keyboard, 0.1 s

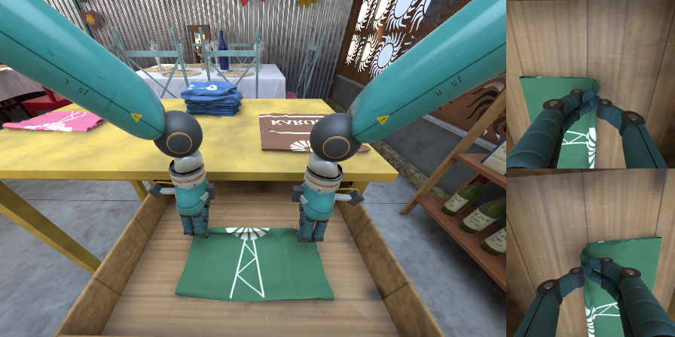R 118 354 215, -2 100 -5, -4 -5 -100, 0, tips 0 -6 145, 12 4 146, -12 4 146. L -118 355 226, -1 100 -6, 5 6 100, 0, tips 0 6 145, 12 -1 145, -12 -5 147. Base. Head 0 38. Camera 1054, 0 62 79, 100 0 0

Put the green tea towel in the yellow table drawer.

-
